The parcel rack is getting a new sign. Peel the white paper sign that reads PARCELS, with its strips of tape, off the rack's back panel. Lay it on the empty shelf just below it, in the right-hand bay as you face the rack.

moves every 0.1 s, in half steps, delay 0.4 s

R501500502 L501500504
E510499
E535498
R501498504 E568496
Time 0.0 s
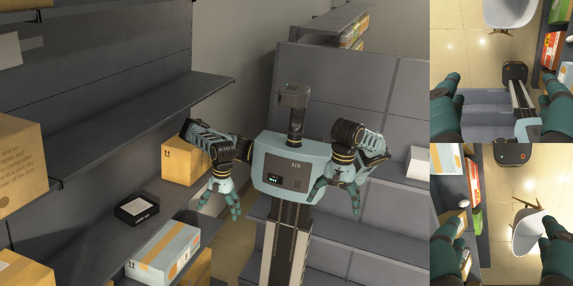C525 R512698541500600500590500457112t519434631i519566631m481566631r481434631e485656612 L593659499500600500410500543112t519566631i519434631m481434631r481566631e637640551

E595494
E605493
E593494
E563496
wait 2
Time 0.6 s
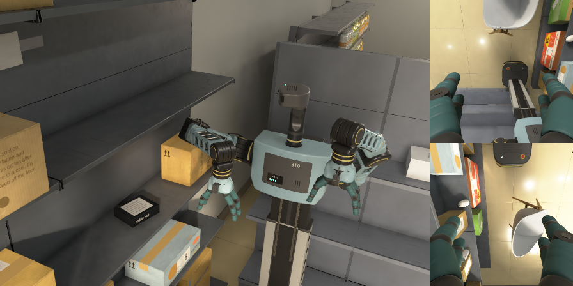C525 R512698541500600500590500457112t519434631i519566631m481566631r481434631e485656612 L593659499500600500410500543112t519566631i519434631m481434631r481566631e637640551

hold
hold
hold
hold
hold
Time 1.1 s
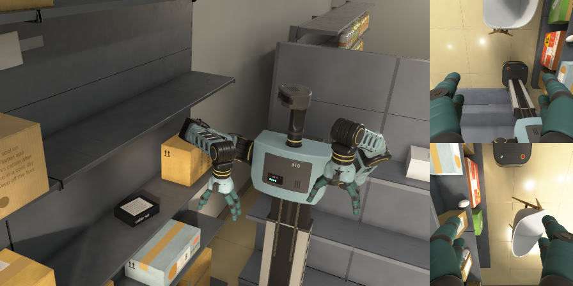C525 R512698541500600500590500457112t519434631i519566631m481566631r481434631e485656612 L593659499500600500410500543112t519566631i519434631m481434631r481566631e637640551

Re494522489
Re486546479
Re483564472
Re485572469
Re492574466
Re498572465
Re503558470
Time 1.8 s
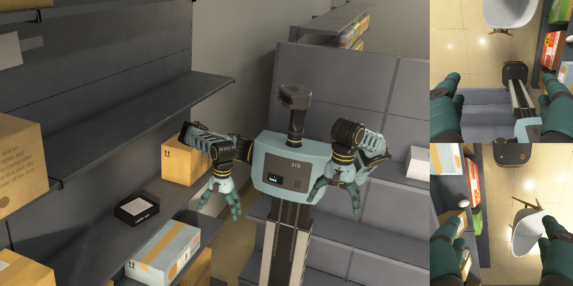C525 R512698541500600500591500458112t519434631i519566631m481566631r481434631e484659611 L593659499500600500410500543112t519566631i519434631m481434631r481566631e637640551

hold
hold
hold
hold
R508496501499498496500
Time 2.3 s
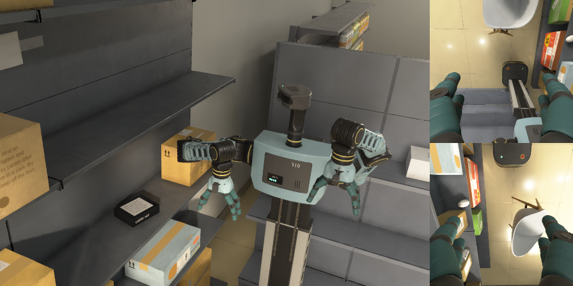C525 R512698541500600500590500457112t519434631i519566631m481566631r481434631e482674605 L593659499500600500410500543112t519566631i519434631m481434631r481566631e637640551

R516494499496496489500e500496500
R530490493494492479500e499492504
R540486491494490468500e499488506
R549482489491488462500e499484506
R555482488491486458500e499488506
R557480486490486455500e497500504
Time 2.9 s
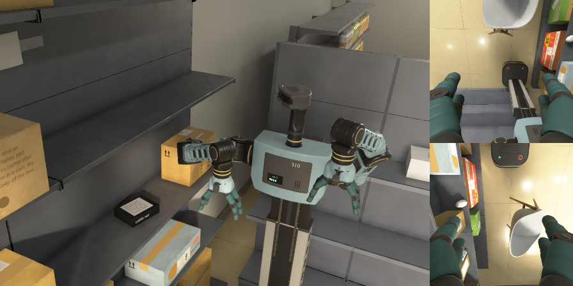C525 R514697541504600499591496459112t519434631i519566631m481566631r481434631e482676604 L593659499500600500410500543112t519566631i519434631m481434631r481566631e637640551

R557482486490486455500
R558482484488486455500
R556482484490486455500
R554478485490486455500
R547474486488488453500
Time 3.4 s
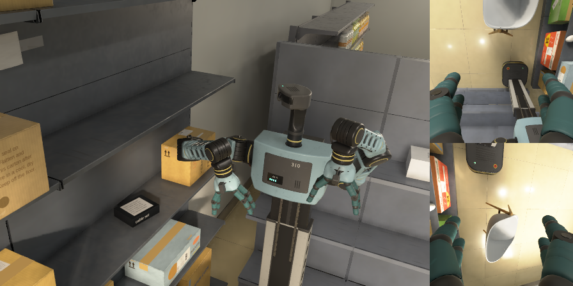C525 R525694538532595495589468468112t519434631i519566631m481566631r481434631e482673605 L593659499500600500410500543112t519566631i519434631m481434631r481566631e637640551

R537466486488492453500
R527460485488496453500
R521454486488498453500
R519452485488498453500
R519450485488498453500
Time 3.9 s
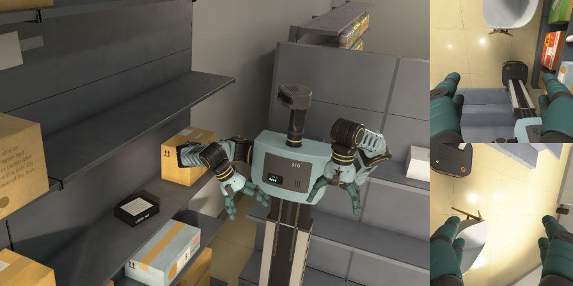C525 R537689534561579493577439480112t519434631i519566631m481566631r481434631e482679603 L593659499500600500410500543112t519566631i519434631m481434631r481566631e637640551

R519450485490498453500
R519450485490498455500
R517452485490500455500
R511452484488500453500
R503454482490502453500
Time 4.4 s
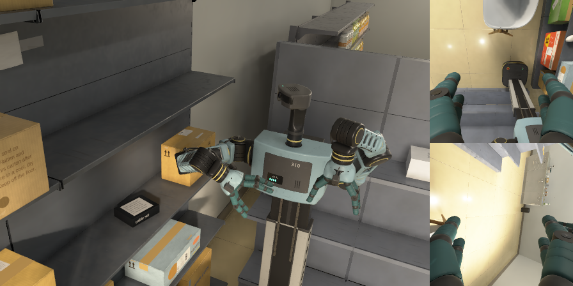C525 R542679530584553489551415488112t519434631i519566631m481566631r481434631e482685603 L593659499500600500410500543112t519566631i519434631m481434631r481566631e637640551

R487454481490506453500
R471454478492508454500
R461456479494510454500
R457456478494512454500
R459456478494512454500
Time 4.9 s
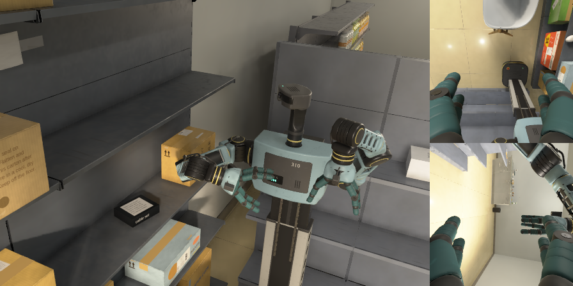C525 R545668526597521486520402495112t519434631i519566631m481566631r481434631e483691601 L593659499500600500410500543112t519566631i519434631m481434631r481566631e637640551

R459454478495512452500
R459454478495512452500
R457456478496512455500
R451464477496512455500
R443472477498514455500
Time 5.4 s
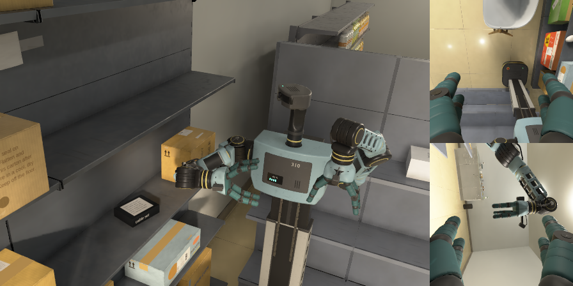C525 R536657520597487479487401499112t519434631i519566631m481566631r481434631e484698601 L593659499500600500410500543112t519566631i519434631m481434631r481566631e637640551

R431486475500516455500
R423494478502518456500
R415502476504518456500
R413504476506518456500
R411506476506520456500
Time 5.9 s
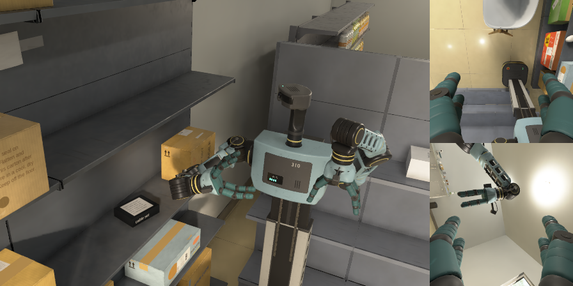C525 R525649515585456471455411504112t519434631i519566631m481566631r481434631e486705600 L593659499500600500410500543112t519566631i519434631m481434631r481566631e637640551

R411506476506520456500
R411506476506520456500
R413500478506520456500
R415486484501522460500
R418466495496524465500
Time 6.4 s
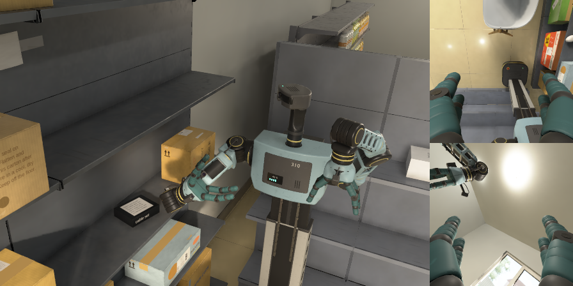C525 R506649508562433459430429509112t519434631i519566631m481566631r481434631e488713601 L593659499500600500410500543112t519566631i519434631m481434631r481566631e637640551

R421438510491528472500
R425414521488532477500
R428398529485534481500
R429392534485536483500
R426394539485536481500
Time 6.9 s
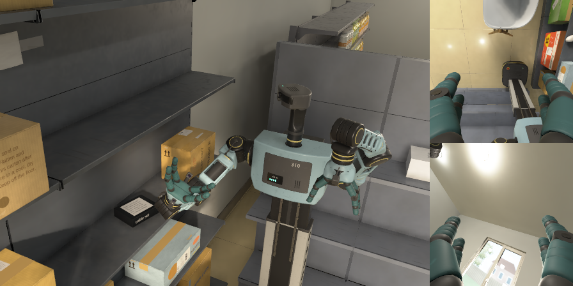C525 R487646504533420451415452521112t519434631i519566631m481566631r481434631e491717600 L593659499500600500410500543112t519566631i519434631m481434631r481566631e637640551

R423396545486536479500
R422402551486534477500
R419404554488534475500
R416408558491534474500
R415412562493532472500
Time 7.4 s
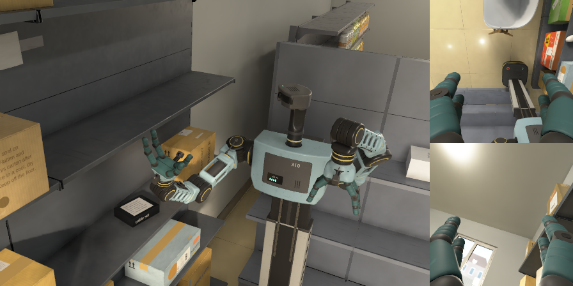C525 R469625510509412454417468546112t519434631i519566631m481566631r481434631e492712597 L593659499500600500410500543112t519566631i519434631m481434631r481566631e637640551

R411420565493532470500
R408426569496530467500
R406436568499528463500
R408444569501524462500
R411454565505520460500
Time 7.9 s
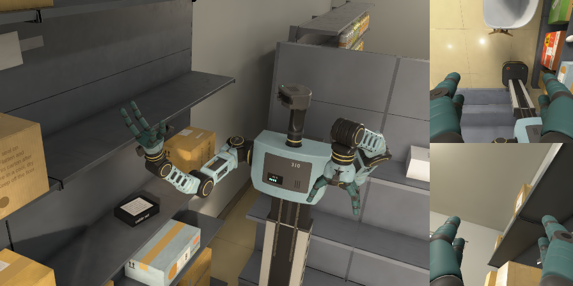C525 R450606521482410461427486567112t519434631i519566631m481566631r481434631e493704593 L593659499500600500410500543112t519566631i519434631m481434631r481566631e637640551

R418464558507516461500
R437474545508512467500
R455482534504508476500
R478488520503504486500
hold
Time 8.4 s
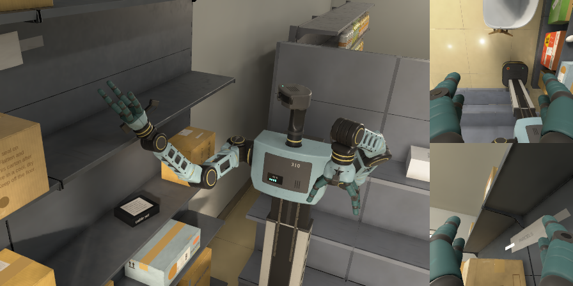C525 R429595534453419466439503579112t519434631i519566631m481566631r481434631e496694590 L593659499500600500410500543112t519566631i519434631m481434631r481566631e637640551

hold
hold
hold
hold
R503498507
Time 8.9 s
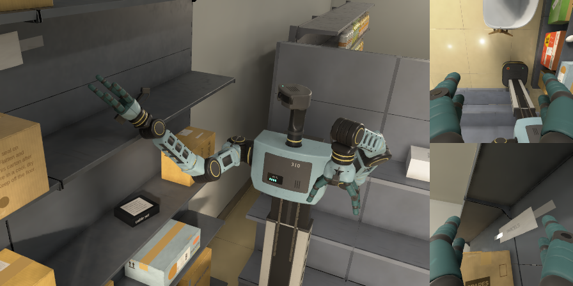C525 R421593539441427466443509582112t519434631i519566631m481566631r481434631e500686588 L593659499500600500410500543112t519566631i519434631m481434631r481566631e637640551

R504496511
hold
hold
hold
hold
R502496502 L502496502
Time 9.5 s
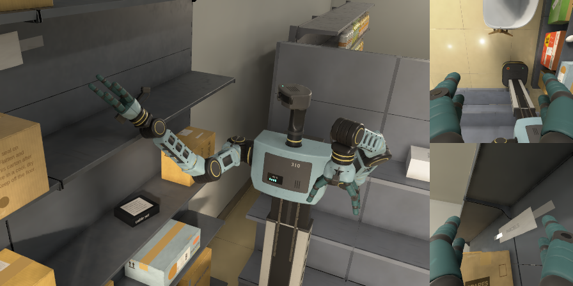C525 R421592539440427466443509582112t519434631i519566631m481566631r481434631e500686588 L593659499500600500410500543112t519566631i519434631m481434631r481566631e637640551

R502486502e500484500 L502486502e492490497
R501470504e500468500 L501470504e494474497
R503452505e500450500 L503454505e494458497
R503438505e500436502 L503440505e484452499
R503434505e500434502 L504436503e482450501
R503436505e500436502 L502438502e484448501
R502442502e500440502 L502442502e488446500
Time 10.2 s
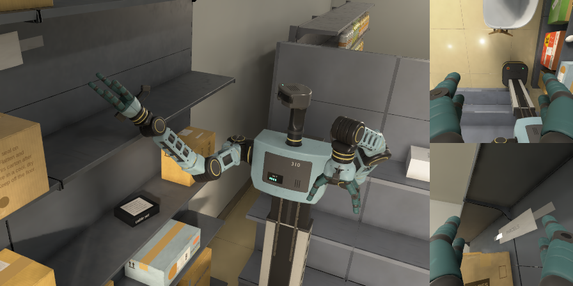C525 R421590539440427466443509582112t519434631i519566631m481566631r481434631e500684588 L593657499500600500410500543112t519566631i519434631m481434631r481566631e637638551

R502444502e500444500 L502446502e492448499
R502448502e500446500 L502448502e496450497
R503446505e500446500 L503448505e497450495
R503450505e498448500 L503450505e499452494
R504456503e498458500 L503458505e507452493
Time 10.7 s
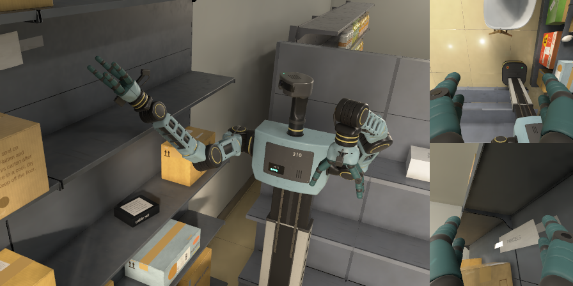C525 R421577540440427466443509582112t519434631i519566631m481566631r481434631e500671588 L593644499500600500410500543112t519566631i519434631m481434631r481566631e635627552

R504474503e498472500 L501474504e507466493
R502488502e498486500 Le503484496
Re500494500
R502498502
hold
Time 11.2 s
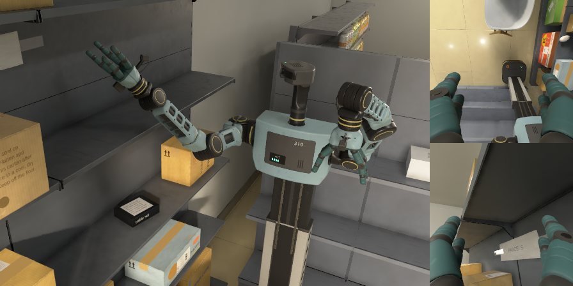C525 R421566540440427466443509582112t519434631i519566631m481566631r481434631e500660588 L593633499500600500409500542112t519566631i519434631m481434631r481566631e636615552

L503498505
hold
hold
hold
hold
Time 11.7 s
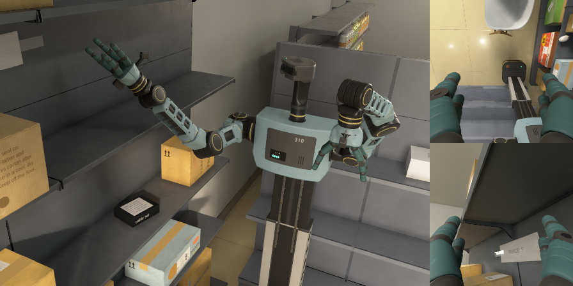C525 R421565540440427466443509582112t519434631i519566631m481566631r481434631e500659588 L593632499500600500410500543112t519566631i519434631m481434631r481566631e637613551

Re504494499 L502500502
Re511490496
hold
Re515488495
hold
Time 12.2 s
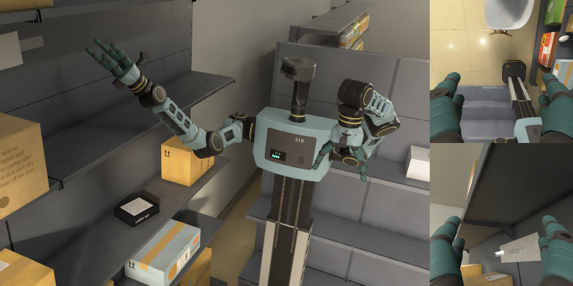C525 R421565540440427466443509582112t519434631i519566631m481566631r481434631e500659588 L593631499500600500410500543112t519566631i519434631m481434631r481566631e637613551

Re515486495
Re518480493
Re530472491
R503498507500502500500e538460491
Re548446493
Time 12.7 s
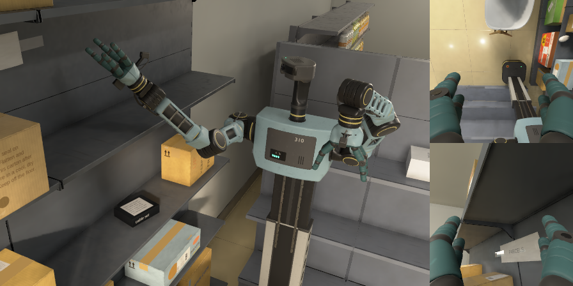C525 R421565540440427466443509582112t519434631i519566631m481566631r481434631e503657586 L593632499500600500410500543112t519566631i519434631m481434631r481566631e637613551

R505498507e551432499
R505498507e548424507
Re542420516
R506498503e527436517
Re514462513
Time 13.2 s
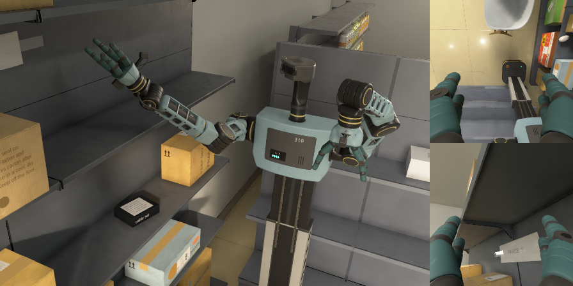C525 R421565540440427467443509582112t519434631i519566631m481566631r481434631e510650585 L593632499500600500410500543112t519566631i519434631m481434631r481566631e637613551

hold
hold
hold
hold
R496502509501496496500
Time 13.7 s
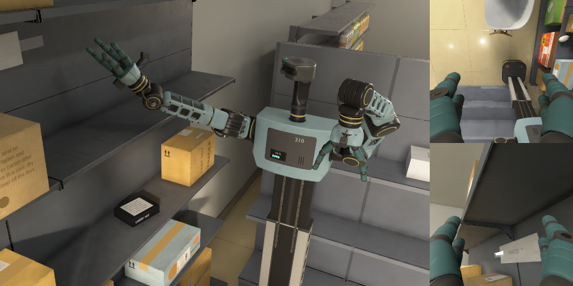C525 R422565540441427467443509582112t519434631i519566631m481566631r481434631e519636587 L593631499500600500410500543112t519566631i519434631m481434631r481566631e637613551

R491504517503492494500
R481512527504484489500
R473518536507478483500
R464526540508474477500
R462526542509472475500
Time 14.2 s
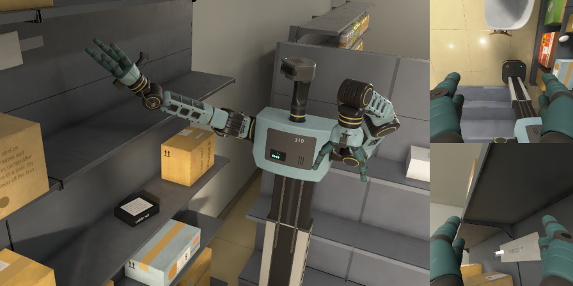C525 R421565540440428466443509581112t519434631i519566631m481566631r481434631e519635587 L593632499500600500410500543112t519566631i519434631m481434631r481566631e637613551

R460528541511470476500
R460528539511468476500
R460528539511470476500
R465526538511472476500e468458543
R472522531508478479500e471468537
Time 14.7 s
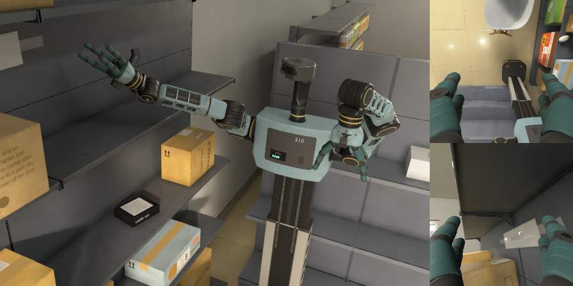C525 R414570546438438452431514571112t519434631i519566631m481566631r481434631e519629590 L593631499500600500410500543112t519566631i519434631m481434631r481566631e637613551

R482516523507482485500
hold
R499502508
hold
hold
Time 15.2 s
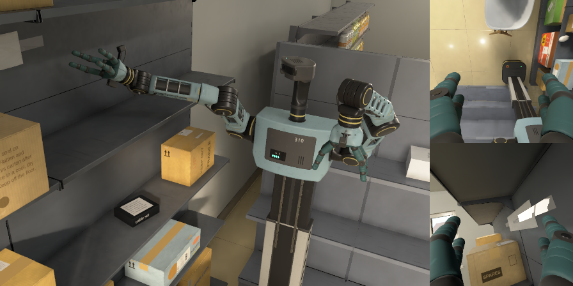C525 R406576553440452436421522557112t519434631i519566631m481566631r481434631e514619599 L593631499500600500410500543112t519566631i519434631m481434631r481566631e637613551

hold
hold
hold
R494496501
R485492495
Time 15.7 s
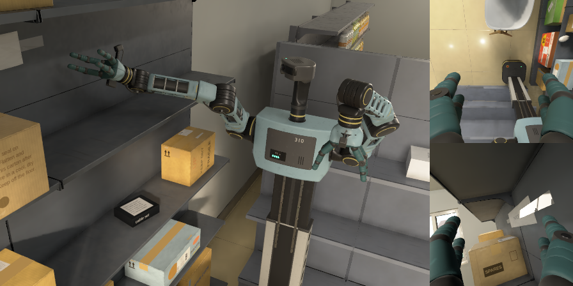C525 R405577554441454434420523555112t519434631i519566631m481566631r481434631e512618601 L593632499500600500410500543112t519566631i519434631m481434631r481566631e637613551

R465488490
R450486485
R440484481498500502500
R440484483
R452486487
R467490494
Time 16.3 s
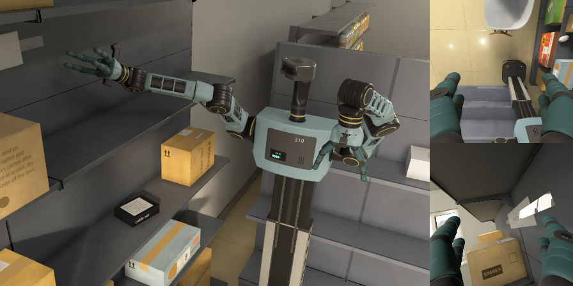C525 R402575553441454434420523555112t519434631i519566631m481566631r481434631e509619602 L593631499500600500410500543112t519566631i519434631m481434631r481566631e637613551

R486494497
hold
R506496501
hold
hold
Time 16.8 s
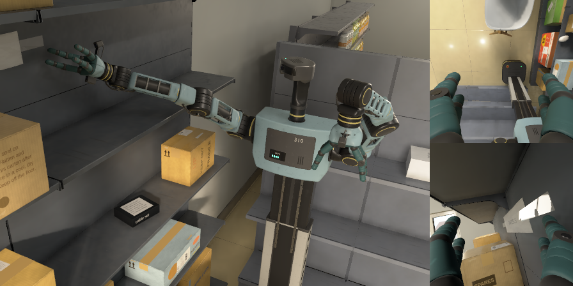C525 R390573549441453434420523555112t519434631i519566631m481566631r481434631e492625609 L593631499500600500410500543112t519566631i519434631m481434631r481566631e637613551

hold
hold
hold
R508500503
R510500502
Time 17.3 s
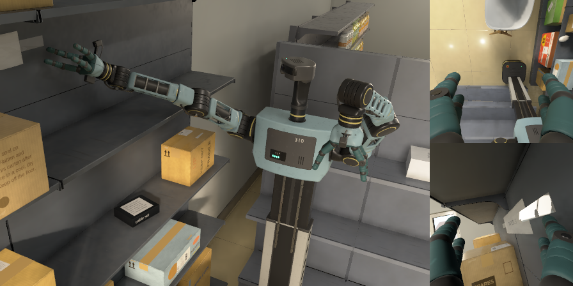C525 R390572548441453434420523555112t519434631i519566631m481566631r481434631e489626610 L593631499500600500410500543112t519566631i519434631m481434631r481566631e637613551

hold
hold
hold
hold
hold
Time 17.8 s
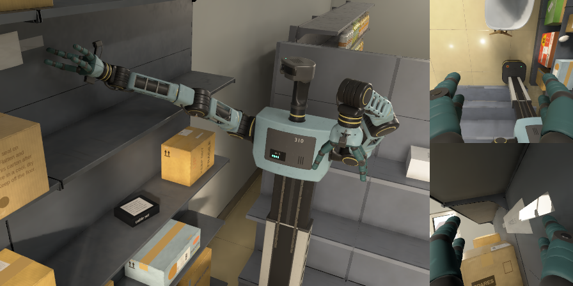C525 R390573548441453434420523555112t519434631i519566631m481566631r481434631e490626610 L593631499500600500410500543112t519566631i519434631m481434631r481566631e637613551

R501498504
R499498506
R497498508
R497500508
R497500508
R495500507
R497498508
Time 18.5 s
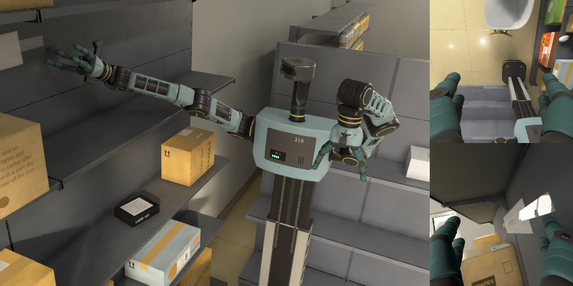C525 R390572549441453434420523555112t519434631i519566631m481566631r481434631e489626610 L593631499500600500410500543112t519566631i519434631m481434631r481566631e637613551

R497498508
hold
hold
R506500503
Ri500503499
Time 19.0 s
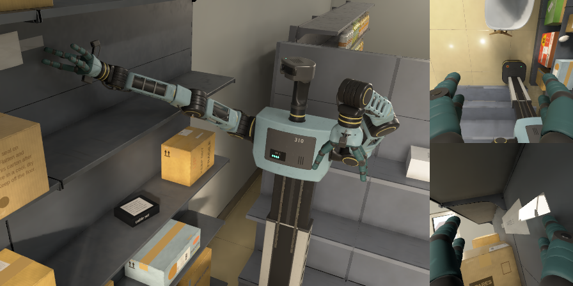C525 R387573549441453434420523555112t519434631i519566631m481566631r481434631e486628613 L593631499500600500410500543112t519566631i519434631m481434631r481566631e637613551

hold
Ri500504499
hold
Ri500504498
hold
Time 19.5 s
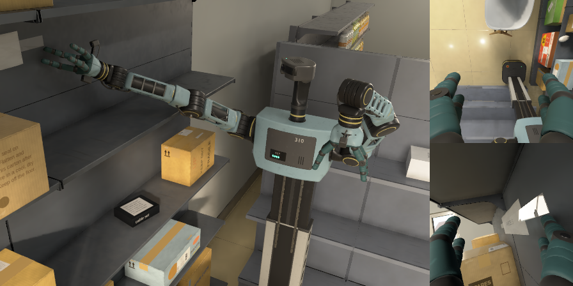C525 R387572549441453434420523555112t519434631i519564632m481566631r481434631e484629614 L593631499500600500410500543112t519566631i519434631m481434631r481566631e637613551

R503498507
R505496505i500504498
R505494505
R505492505
hold
R503494505
R503496507
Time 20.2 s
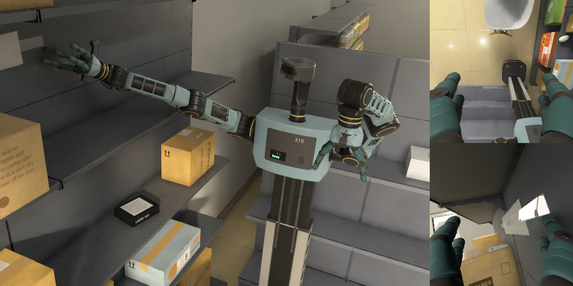C525 R387572549441453434420523555112t519434631i519565631m481566631r481434631e484629614 L593632499500600500410500543112t519566631i519434631m481434631r481566631e637613551

R505496507
R504496509
hold
Ri500504499
hold
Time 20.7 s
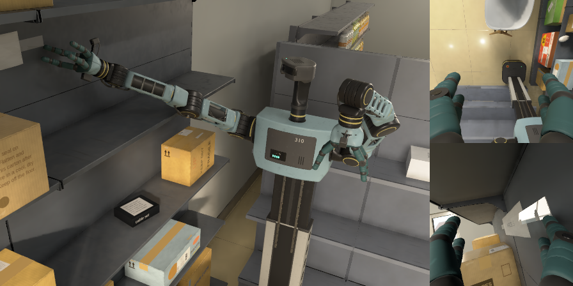C525 R387571549441453434420523555112t519434631i519566631m481566631r481434631e481630617 L593631499500600500410500543112t519566631i519434631m481434631r481566631e637613551

Ri500505499
Ri500505498
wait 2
R507500505 L493504505498502502500
R509500504 L483508505495502503500
R512502502 L467514504493504507500
R512504500 L451522503488506512500
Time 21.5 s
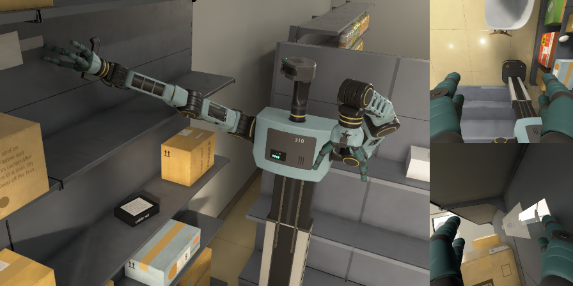C525 R388570549441453434420523555112t519434631i519566632m481566631r481434631e481630617 L593632499500600500410500543112t519566631i519434631m481434631r481566631e637613551

R510506502 L431532502483510515500
R508506501i500501499 L414538501478512518500
R506506501i500498501 L402542500478512522500
R504504501i500497501 L396546501475512524500
R504504503i500497501 L394548501475514524500e489504496
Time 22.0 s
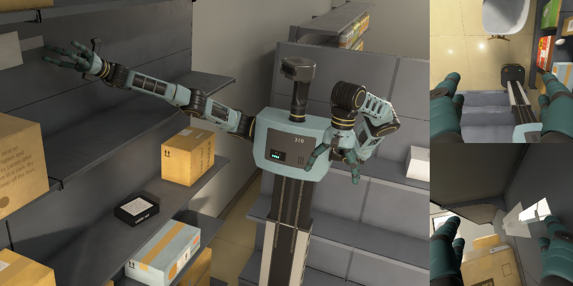C525 R388571549442453434420523555112t519434631i519569630m481566631r481434631e485628614 L586634499496600495411498545112t519566631i519434631m481434631r481566631e638613551

L394548501475514524500
L394546499475514524500
L394546501475514526500
L394548499473514526500
R508498501 L394548501473514526500
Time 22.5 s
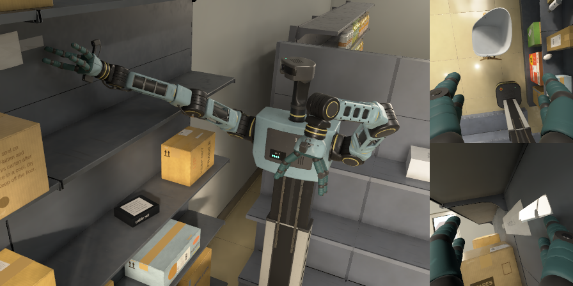C525 R388572549441453434420523555112t519434631i519567631m481566631r481434631e486628612 L565644499480596480416494554112t519566631i519434631m481434631r481566631e637613551

L394548499473514526500
L394548501475514524500e452516495
L394548501475514524500
L394548501473516524500
L394548499473516526500
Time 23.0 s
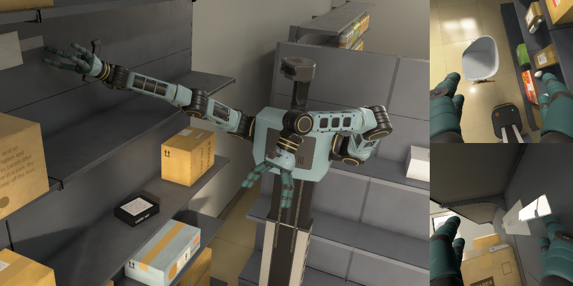C525 R388572549441453434420523555112t519434631i519566631m481566631r481434631e487627612 L541654498463586466423492563112t519566631i519434631m481434631r481566631e632615549

L394548499473514526500
L394550499475514526500
L394548499473514524500e423552500
L394548499473514524500e424572492
L394548499473514524500e427590489
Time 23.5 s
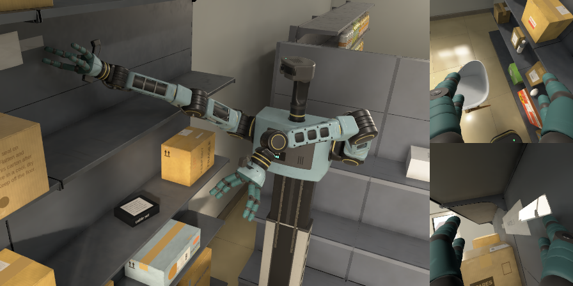C525 R388572549441453434420523555112t519434631i519566631m481566631r481434631e487627612 L517664497445571456431492572112t519566631i519434631m481434631r481566631e621619549

L396548499475514524500e426604491
L400546500475514524500e425614498
L413540498478512522500e433612510
L429534499480510519500e437602521
L451526499485506514500
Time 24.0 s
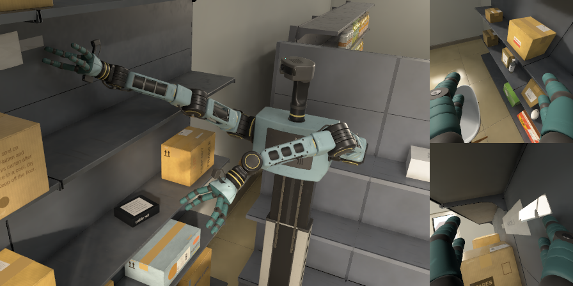C525 R388572549441453434420523555112t519434631i519566631m481566631r481434631e487627612 L493674496431553451440495580112t519566631i519434631m481434631r481566631e605631548

L469518500488504510500
L486508501
hold
hold
hold
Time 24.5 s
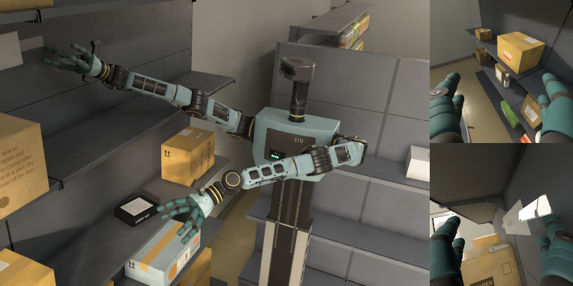C525 R388572549441453434420523555112t519434631i519566631m481566631r481434631e487627612 L476682496421537451447499585112t519566631i519434631m481434631r481566631e592651550

hold
hold
hold
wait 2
R509500504
hold
